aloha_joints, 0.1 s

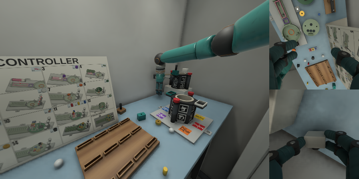R joints 49 74 -44 57 71 -75 -114, 473 -651 50, 4 -25 -97, -32 91 -25, 32, tips 0 -23 144, 12 26 146, -12 26 146. L joints 101 59 -70 95 -77 97 29, 478 165 293, 0 0 -100, 87 -50 0, 62, tips 0 40 145, 12 -39 146, -12 -39 146. Torso joints 477. Base. Head -46 20. Camera 173 -67 291, 65 -67 -34, -72 -70 0
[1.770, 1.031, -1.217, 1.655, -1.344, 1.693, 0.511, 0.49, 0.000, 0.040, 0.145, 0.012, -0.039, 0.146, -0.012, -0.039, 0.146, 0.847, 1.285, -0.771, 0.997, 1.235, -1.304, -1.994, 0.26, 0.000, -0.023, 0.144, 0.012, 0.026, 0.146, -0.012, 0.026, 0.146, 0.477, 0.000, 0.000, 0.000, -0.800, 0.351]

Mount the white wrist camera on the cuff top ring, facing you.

[1.770, 1.031, -1.217, 1.655, -1.344, 1.693, 0.511, 0.50, 0.000, 0.041, 0.146, 0.012, -0.039, 0.146, -0.012, -0.040, 0.146, 0.823, 1.371, -0.746, 1.210, 1.253, -1.380, -1.863, 0.14, 0.000, 0.009, 0.129, 0.012, -0.002, 0.136, -0.012, -0.002, 0.136, 0.477, 0.000, 0.000, 0.000, -0.799, 0.351]
